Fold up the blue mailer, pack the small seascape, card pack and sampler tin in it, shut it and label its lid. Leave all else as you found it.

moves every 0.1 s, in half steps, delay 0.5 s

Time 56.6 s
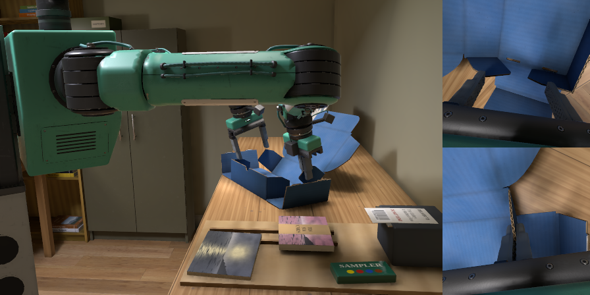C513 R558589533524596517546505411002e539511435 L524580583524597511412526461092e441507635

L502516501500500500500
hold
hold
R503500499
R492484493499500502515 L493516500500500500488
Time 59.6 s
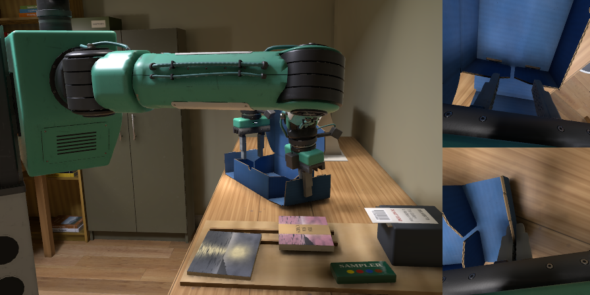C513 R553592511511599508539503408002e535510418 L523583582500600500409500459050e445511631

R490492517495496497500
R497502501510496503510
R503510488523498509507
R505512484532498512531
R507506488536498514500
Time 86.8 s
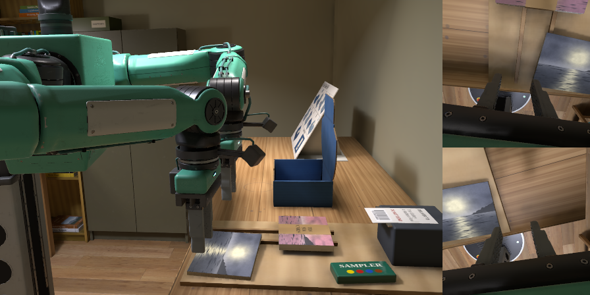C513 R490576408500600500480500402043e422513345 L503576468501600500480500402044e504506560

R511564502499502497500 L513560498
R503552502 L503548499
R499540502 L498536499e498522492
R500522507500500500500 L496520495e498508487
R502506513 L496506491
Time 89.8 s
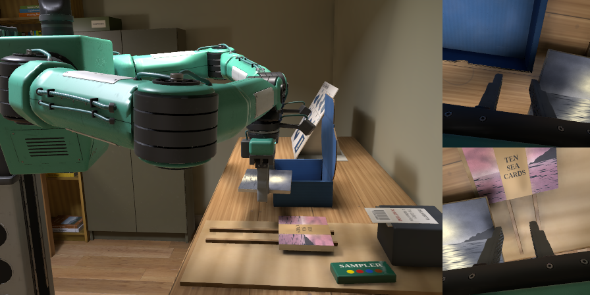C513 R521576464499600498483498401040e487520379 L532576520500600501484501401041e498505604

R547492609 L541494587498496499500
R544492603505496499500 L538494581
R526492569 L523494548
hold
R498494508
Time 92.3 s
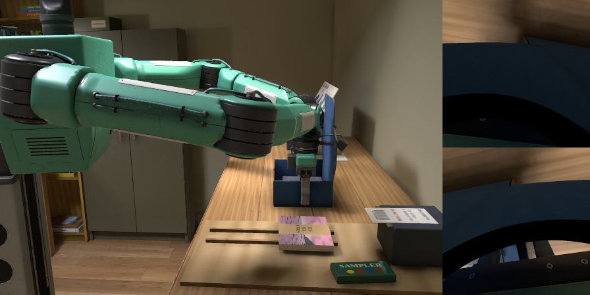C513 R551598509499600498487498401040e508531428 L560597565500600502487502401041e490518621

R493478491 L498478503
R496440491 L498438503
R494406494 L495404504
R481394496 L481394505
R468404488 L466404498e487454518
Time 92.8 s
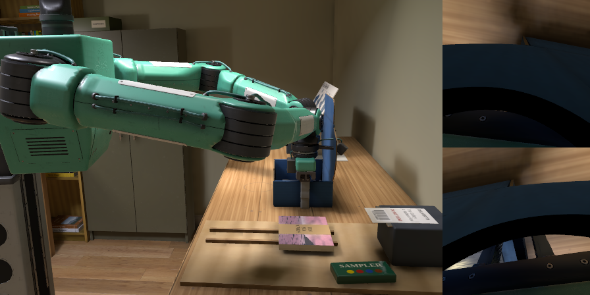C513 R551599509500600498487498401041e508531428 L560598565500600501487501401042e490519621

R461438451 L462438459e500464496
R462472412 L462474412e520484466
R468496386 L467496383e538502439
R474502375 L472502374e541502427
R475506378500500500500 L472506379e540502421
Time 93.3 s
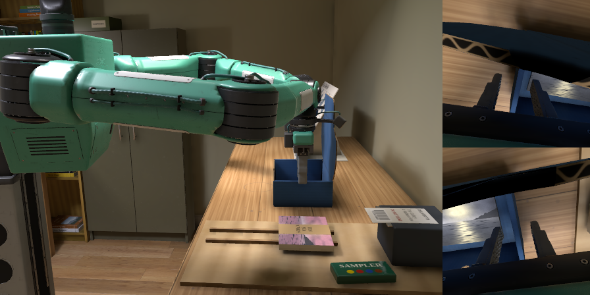C513 R548579508500600500487500401043e509523424 L557578567500600500487500401044e487510625

R474506382 L473506381
R475502381 L472504379
R474506380e431494412 L473506381
R475506381 L473504381
R475504381 L474504380
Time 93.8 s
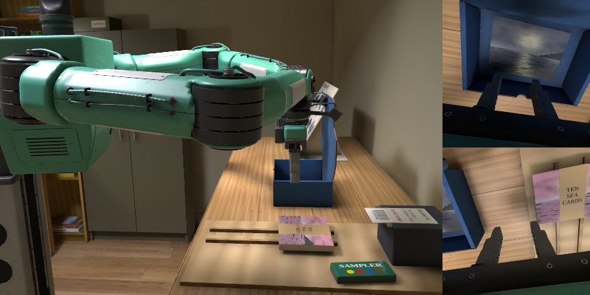C513 R540575481500600500487500401043e501519400 L549574540500600500487500401044e493505616

R474504382 L474506382e516510398
R476504392 L475504390e510504401
R484502437 L483500434
R494498483
L500498507
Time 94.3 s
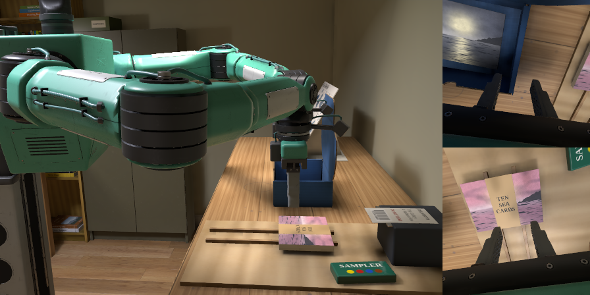C513 R533576448500600500487500401043e482519374 L542575506500600500487500401044e502506592

hold
R497498501 L497498501
hold
R497498498
R500498500 L499498502
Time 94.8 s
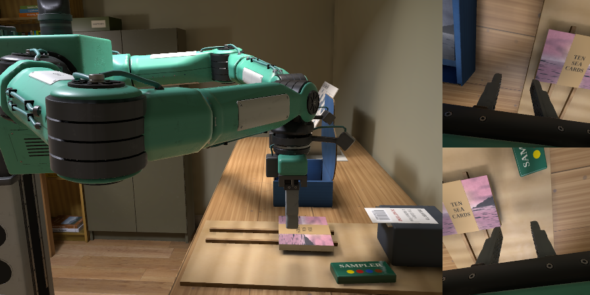C513 R530577429500600500487500401043e466518361 L538576487500600500487500401044e504507573

R499498502 L499498502
hold
hold
R518526497 L515526495500498500500
R536556494499498497500 L531556491
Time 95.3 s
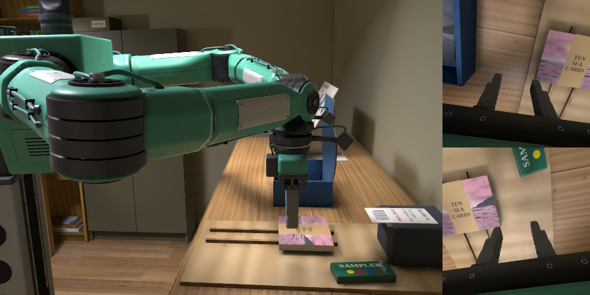C513 R530577429500600500487500401043e466518361 L538576487500600500487500401044e504507573

R534564494 L531564491
R520554498500500500500 L520554493
R507544500 L507544500e499524483
R501536503 L499538502
R499520509 L496520495
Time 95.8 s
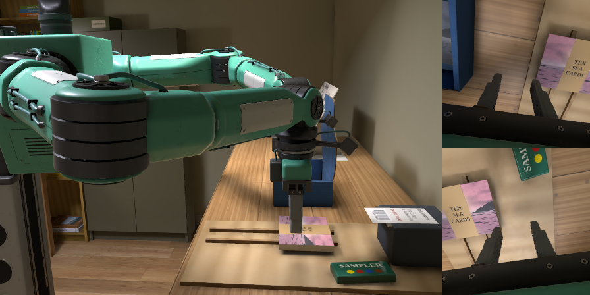C513 R532581428500600500487500401043e467519362 L541580486500600500488500401044e504509571

R499504513 L497504489
R501498514 L497498486
R501496514 L495498488
R500496512 L495498492
L494498494498500499500
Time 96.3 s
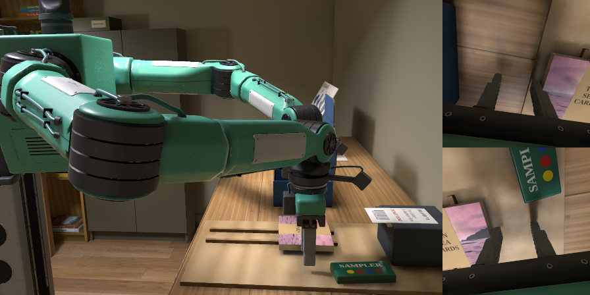C513 R537595428500600500488500401043e470524364 L545594485500600500488500401044e504518566

hold
hold
R499480513 L495482492
R499460521 L495462497
R500438539e519478511 L497438517
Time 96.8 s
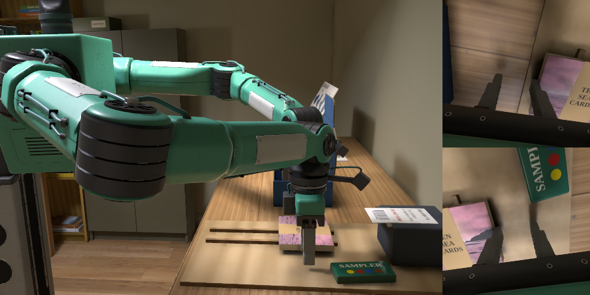C513 R537595430500600499487499401041e471525366 L545594482500600501488501401042e504519563

R500424563 L497422540
R504426586 L501426566e500458563
R507442602 L505442582e497464572
R508464616 L507464595
R509482626 L506482604
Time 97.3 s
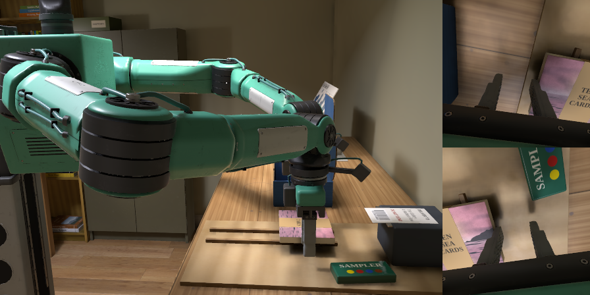C513 R538590431500600499487499401041e472524366 L545589484500600502488502401042e504517564

R509488629e571498589 L506490608
R509490629e566498593 L507492609
R508492631e561500597 L506492608
R508494628e555508600 L506494608
R508492631e551506607 L507492609
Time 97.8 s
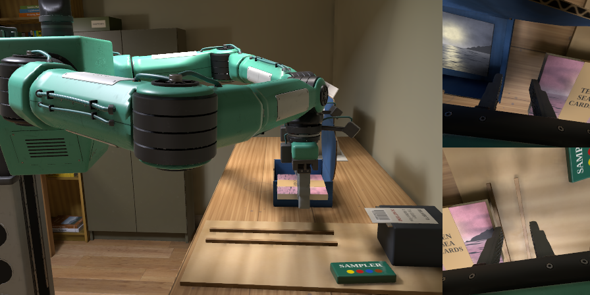C513 R540577454500600498487498401041e485520377 L547575507501600501488501401042e503507584

R508494631 L507492609
R508494631 L508492607497502501500
R507492621 L506492599e467502555
R502492578 L501494557e479496532
R499494532505500499500 L498494511e498500503
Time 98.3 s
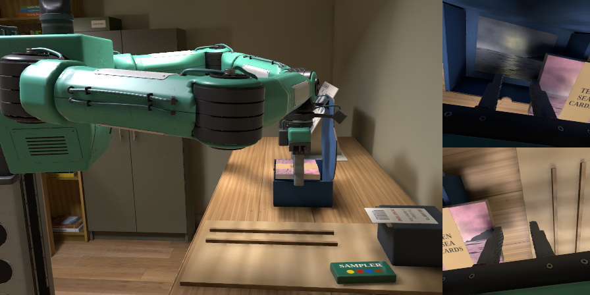C513 R543575486500600498487498401041e501519401 L551575539501600501488501401042e496506610

L495494485
hold
R497496510
hold
hold
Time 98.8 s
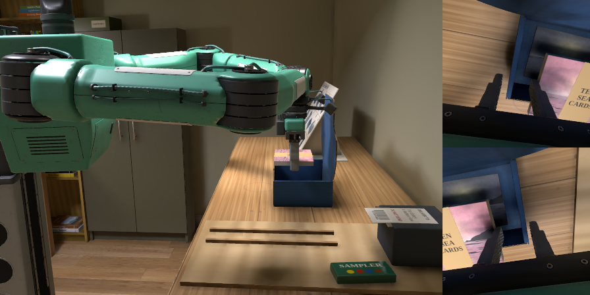C513 R545575512500600498487498401041e509519426 L553574565501600501487501401042e486505627

hold
hold
R520518505 L517518482
R539542505 L536542482
R532560505 L529562482
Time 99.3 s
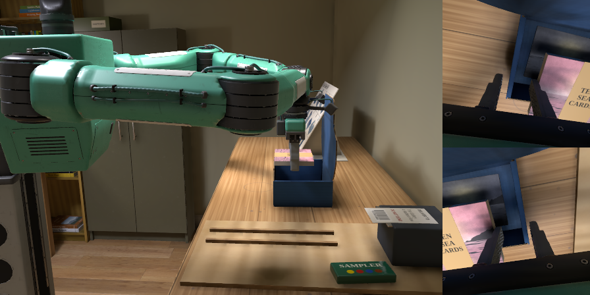C513 R545575512500600498487498401040e509519426 L553574564501600502488502401041e486505627

R511566509 L509566485
R499560509 L495560485
R495552509 L492552486e508530486
R497536510 L495538485e509520485
R497524510 L497524486
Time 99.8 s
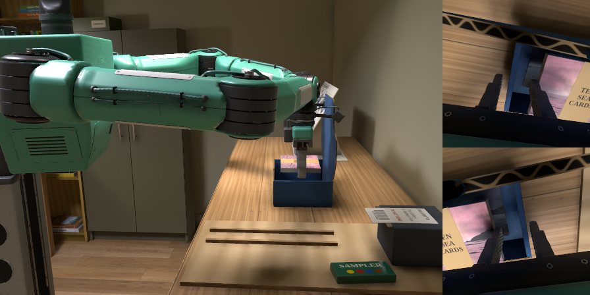C513 R551581511500600498487498401040e509522428 L558580564500600502488502401041e488508624

R498510511 L495510485
L495500485
hold
hold
R497494498 L498494496
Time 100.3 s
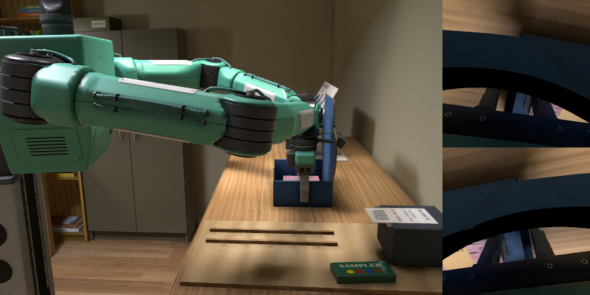C513 R551596511500600498487498401041e509530429 L559595564501600502488502401041e490516621

R494482490 L498480503
R494444490 L497444505
R492410493 L496408507497498501500
R478400494 L488398516493498500500e484456523
R463412487500508500504 L479404527487500502496
R466440463500530500500 L471412541482502503500
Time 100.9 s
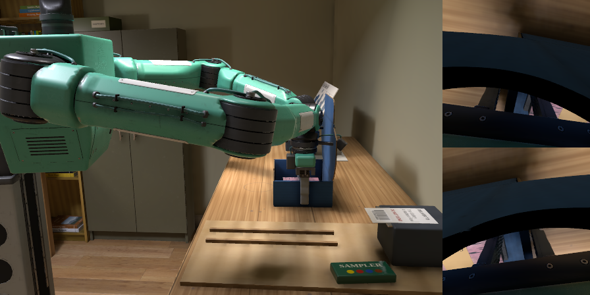C513 R551597511500600499487499401042e508530429 L559596564500600501487501401043e490517621

R473472440499552502504 L469422544479500504500
R483492427499564502500 L475444534485500502500
R488496423502566501504 L485468517492500502500
R489498424502564501500 L492488505496500502500
R489498424500564500504
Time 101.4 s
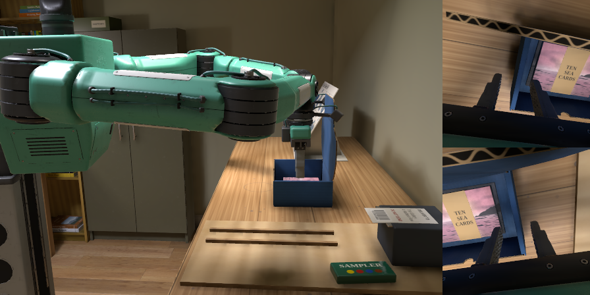C513 R547576508501600500485500401047e509520423 L557574568500600495488495401044e485507629

R488498426500564500500 L498498499
R488498426500564500503
R488498426501564503500
R488496426502564501504
R490496427500564500500
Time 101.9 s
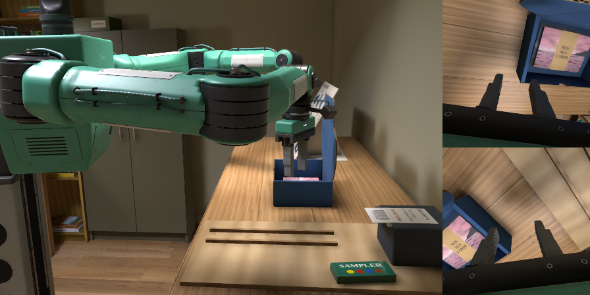C513 R542572490501600500434501425055e503520405 L552562576498598483488483402040e476505638

R491498429500564500503
R495498430500564500500
R501498431499562502503
R511500434499564502500e473494470
R520500435500564500500
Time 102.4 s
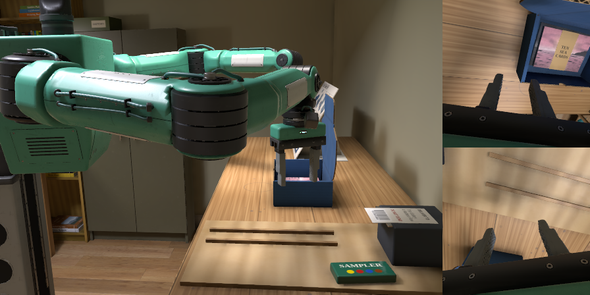C513 R540572469501600500403501478066e493520388 L552562576498598483488483402040e476505638

R528500437500564500500
R535500442502564501504
R540500445500564500500
R540502445500564500500
R540502445501562498500
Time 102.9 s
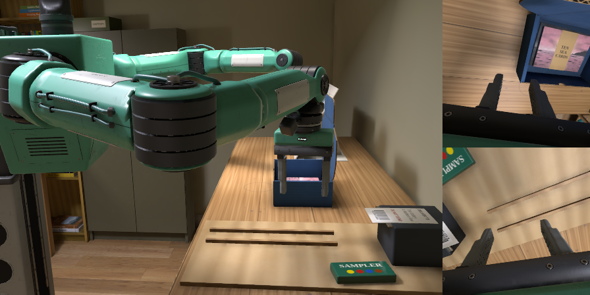C513 R540572450500600500408500538072e484520376 L552561576498599483488483402040e476505638

R542500446501562498504
R543500444500564500500
R538500448500558500500
R521500468500536500500
R505498491
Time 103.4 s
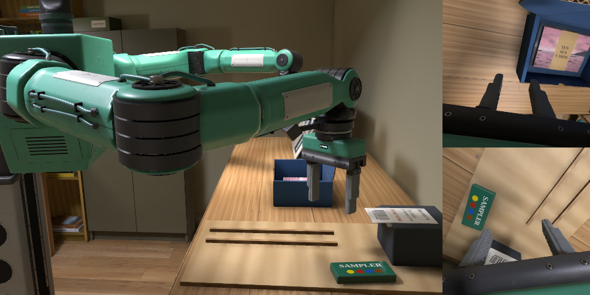C513 R550573434500600500448500585076e480520372 L552562576498599483488483402040e476505638

hold
hold
hold
hold
R499498502 L499498502
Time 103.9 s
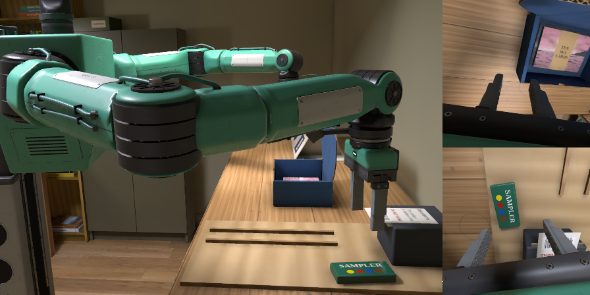C513 R561574420500600501497499600080e480521372 L552562576498599483488483402040e476505638

R500498504 L501500503
hold
hold
hold
R486528480498504499493
R477558465498508499490
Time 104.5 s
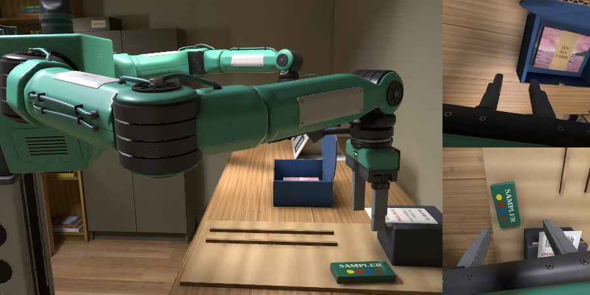C513 R561573420500600500497500600080e480521372 L552562576498599483488483402040e476505638

R481578473e486520489
R494584490e500526504
R500570500e506530510
R499550502e507520509
R497524501500500500500 L496498502
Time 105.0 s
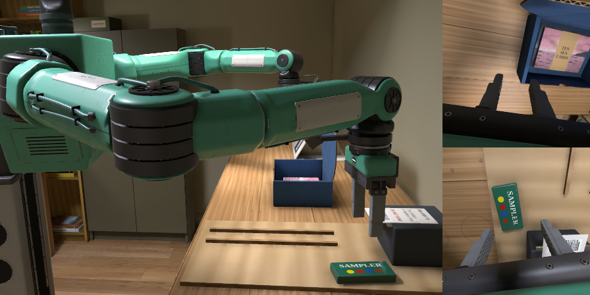C513 R559578418500600499499501600070e479521372 L552562576498598483488483402040e477505638

R497504501500500500497
hold
R497498501500500500474
hold
hold
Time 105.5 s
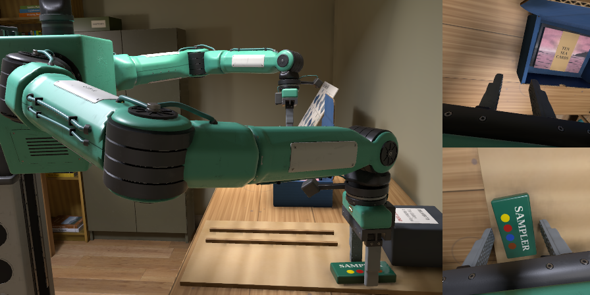C513 R558597415500600499500501600070e477528370 L552562576498599483488483402040e477506638

hold
hold
R499498502500500500490
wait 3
R497476501
R497452501
R497422501
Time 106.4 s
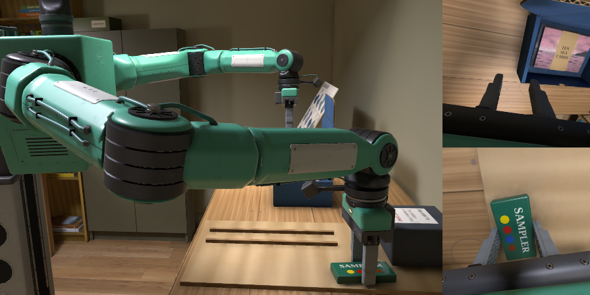C513 R558597415500600500500500600049e477528371 L552562576498599483488483402040e476506638

R493402503500498500500
R484406516500486500500
R473424533500472500500
R460458551500456500500
R451488564500444500500
R445502570500440500500
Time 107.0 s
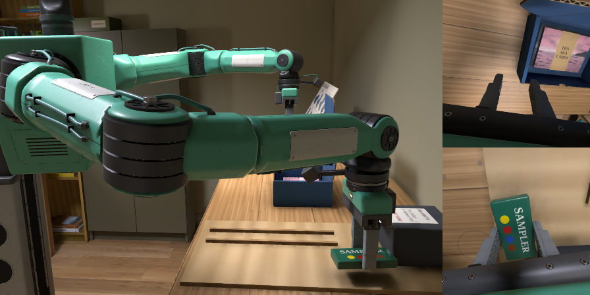C513 R558587415500600500501500600049e477525370 L552562576498599483488483402040e476506638

R444502574500438500500
R451500583500440500500e523500520
R457502596499442502500e536500533
R475500608499450502500e554502553
R491500618500460500500
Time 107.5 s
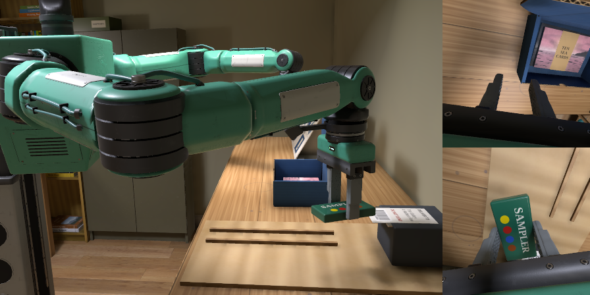C513 R550572426501600500469500595049e476520369 L552562576498599483488483402040e476506638

R505498621500470500500
R511498623500474500500
R512496621501476498500
R512496621501476498500
R512498621501476498500
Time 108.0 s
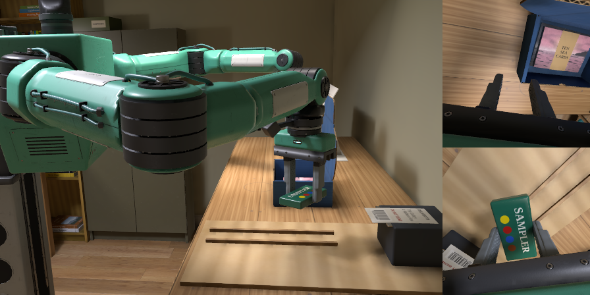C513 R538573451500600500423500564049e484520376 L552562576498599483488483402040e476505638

R512498621500476500500
R513496619500476500500
R513496619501476498500
R513496619501476498500
R511498611503478499500
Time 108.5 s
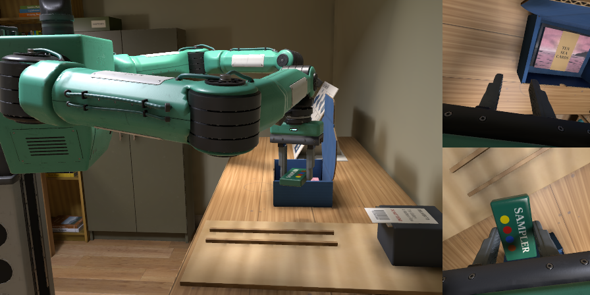C513 R541572485500600499409500542049e501521401 L552562576498599483488483402040e476505638

R504498568503486499500
R500498519
hold
hold
hold
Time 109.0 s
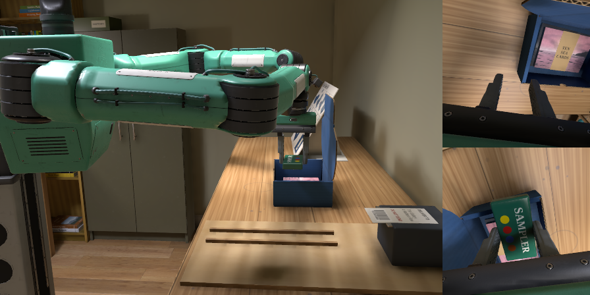C513 R546572519500600499402500519049e510521433 L552562576498599483488483402040e476505638

hold
hold
R499498495
hold
hold
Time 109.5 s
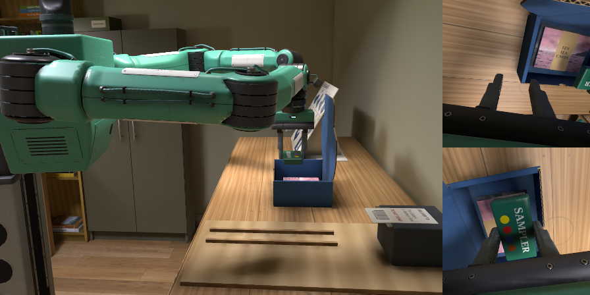C513 R546572527500600500401500513049e511520441 L552562576498599483488483402040e476505638

R498496499
hold
R507514497
R521544492
R523564493501498498500
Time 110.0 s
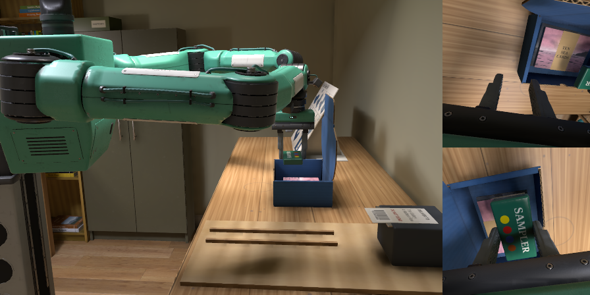C513 R546572527500600500401500513049e511520441 L552562576498598483488483402040e476505638

R512564495
R501556498
R497544498
R497532498500500500500
R498520499
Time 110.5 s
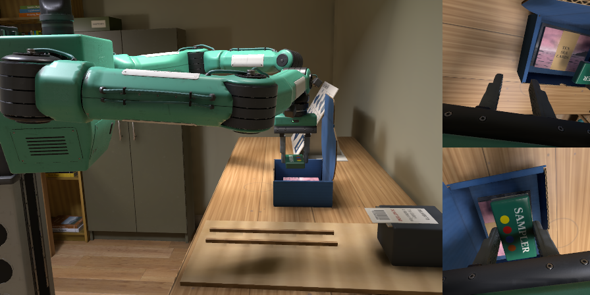C513 R549577527500600500401500513049e511523442 L552562576498598483488483402040e476505638

R498512499
hold
hold
R498498499
hold
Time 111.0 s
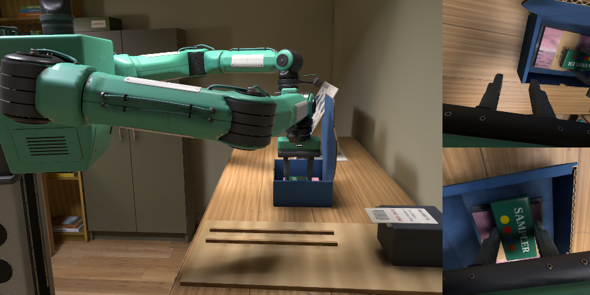C513 R550592526500600500401500512049e510530443 L552562576498598483488483402040e476505638

hold
hold
R498498496500500500517
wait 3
R496484500 L499496497499508497500
R489450498 L501490498497528493500
